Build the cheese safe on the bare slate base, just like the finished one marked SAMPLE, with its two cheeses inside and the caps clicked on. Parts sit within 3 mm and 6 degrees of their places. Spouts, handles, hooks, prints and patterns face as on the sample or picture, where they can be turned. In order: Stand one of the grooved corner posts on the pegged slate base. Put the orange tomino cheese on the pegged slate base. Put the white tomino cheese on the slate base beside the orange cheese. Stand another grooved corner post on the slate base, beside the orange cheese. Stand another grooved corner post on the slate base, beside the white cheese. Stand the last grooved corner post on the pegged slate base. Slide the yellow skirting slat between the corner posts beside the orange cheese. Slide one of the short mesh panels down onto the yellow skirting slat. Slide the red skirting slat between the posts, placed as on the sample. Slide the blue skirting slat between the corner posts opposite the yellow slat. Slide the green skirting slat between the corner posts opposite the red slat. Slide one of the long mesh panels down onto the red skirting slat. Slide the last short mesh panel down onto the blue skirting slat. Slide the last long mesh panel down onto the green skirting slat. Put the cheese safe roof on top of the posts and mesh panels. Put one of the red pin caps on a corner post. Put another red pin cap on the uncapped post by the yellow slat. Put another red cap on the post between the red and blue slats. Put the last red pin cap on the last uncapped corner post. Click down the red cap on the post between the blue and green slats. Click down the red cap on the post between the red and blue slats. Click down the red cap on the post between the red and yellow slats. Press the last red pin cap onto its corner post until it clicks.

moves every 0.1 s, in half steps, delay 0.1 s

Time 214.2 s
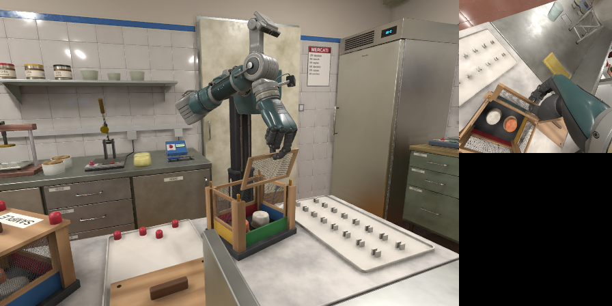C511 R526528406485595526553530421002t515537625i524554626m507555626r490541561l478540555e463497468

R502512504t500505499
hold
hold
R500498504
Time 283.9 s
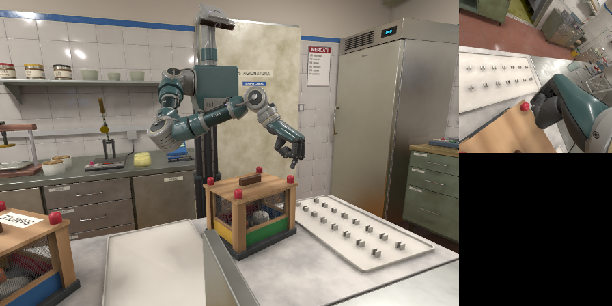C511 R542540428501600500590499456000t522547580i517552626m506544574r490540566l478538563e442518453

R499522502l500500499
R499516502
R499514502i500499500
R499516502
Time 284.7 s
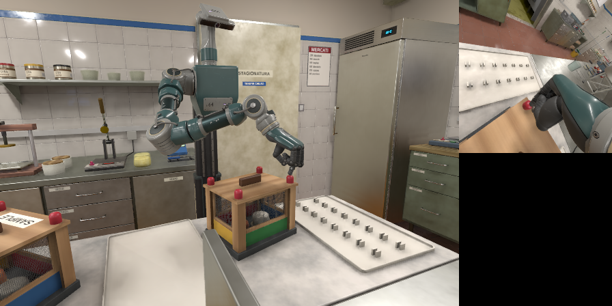C511 R541546427502600500590498456000t521544580i518545624m506543574r490540566l478539560e441521454

R487544499i499503501
R486550501i499506502
R486552501
R486550501i498508503
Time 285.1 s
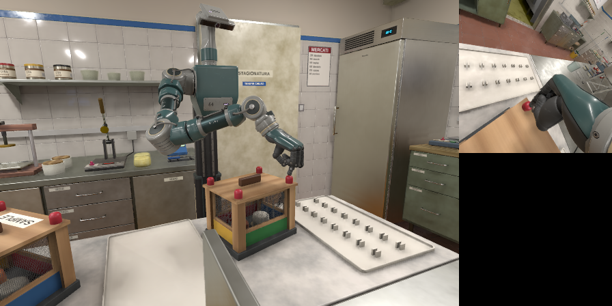C511 R541546427504600499590496456000t521544580i518543623m506543574r490540566l478539560e440521454

R487542502i498509503
R491532504i498510503
R495520504i498510503
R499510506
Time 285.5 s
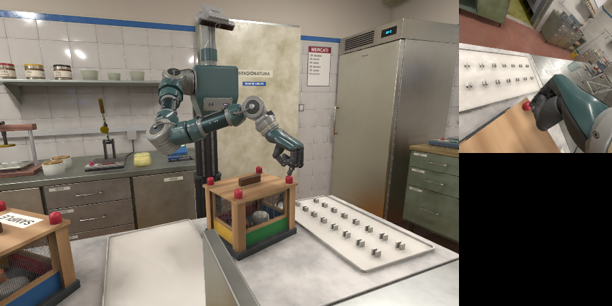C511 R541546427503600499590497456000t521544580i518544623m506543574r490540566l478539560e440521454

R500500507i498511503
R503490507i498511503
R503482507i498510503
R503476507i500496499
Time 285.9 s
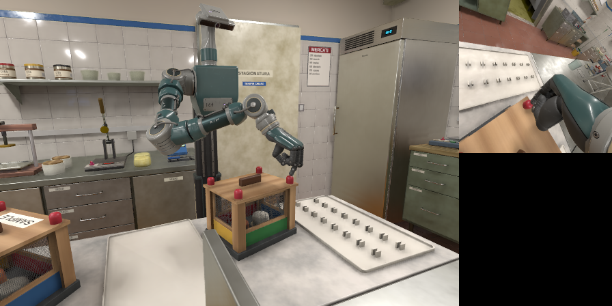C511 R541545427501600500590500456000t521544580i517552625m506543574r490540566l478539560e441520454

R501482505i501491498
hold
hold
Ri500498499
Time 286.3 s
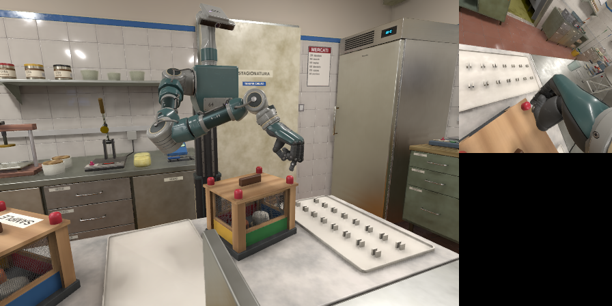C511 R541542428501600500590500456000t521544580i517550625m506543574r490540566l478539560e442519453

R501498503
R498490508
R493480515i500499500
R480480533i500500501
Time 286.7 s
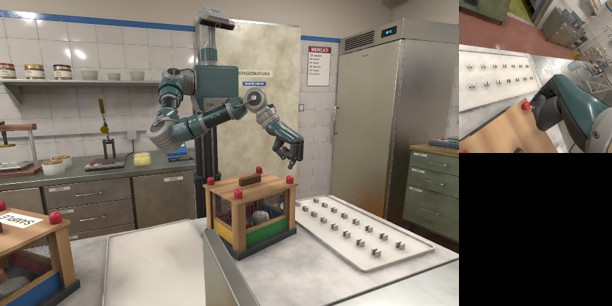C511 R541540428500600500590500456000t521544580i517548624m506543574r490540566l478539560e441519453

R467486550i500499500
R454496568i500499500
R447500580i500501500
R445508583
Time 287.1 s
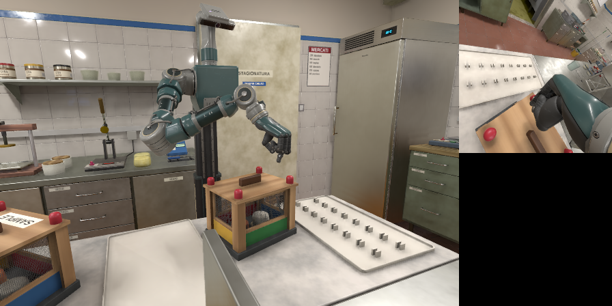C511 R532538440501600500590499456000t521544580i517547624m506543574r490540566l478539560e435521454

R449512577
R460518562i500502501e456514518
R472522546502500501500i500502501
R486522527
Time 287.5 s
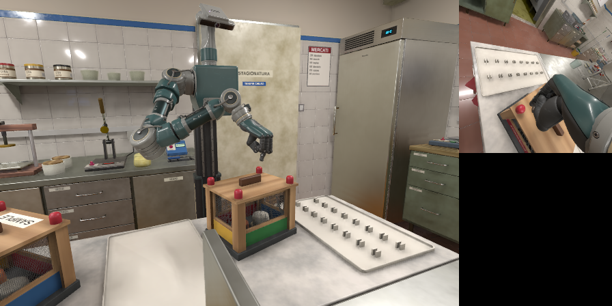C511 R522541454501600500590499456000t521544580i518546624m506543574r490540566l478539560e425525459

R494522513
R500518504
R500518500
R500518500
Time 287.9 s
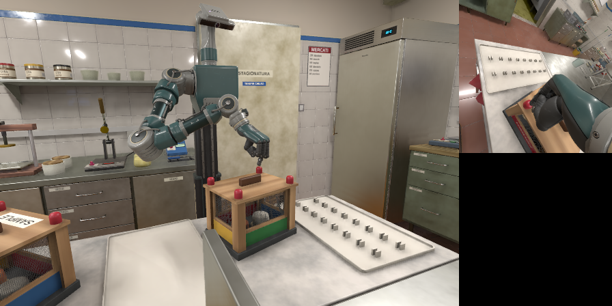C511 R520545456501600500590500456000t521544580i518548625m506543574r490540566l478539560e422527461

R497522501i499501500
R495530501
R491538499i499504501
R489544498i499506502
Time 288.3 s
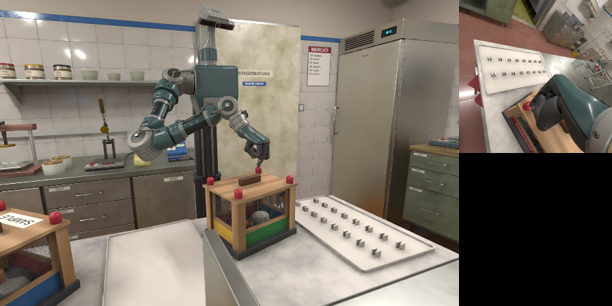C511 R521546456503600500590497456000t521544580i518543623m506543574r490540566l478539560e421528462

R487550499
R486550501i498509504
R485548502
R486540503i498511504
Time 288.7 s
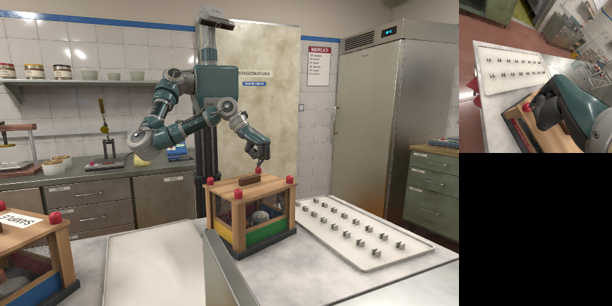C511 R522546455504600499590496456000t521544580i518541621m506543574r490540566l478539560e420528463

R490530505i498512504
R494518506i498512504
R497508505i498511504
R500498504i498512504
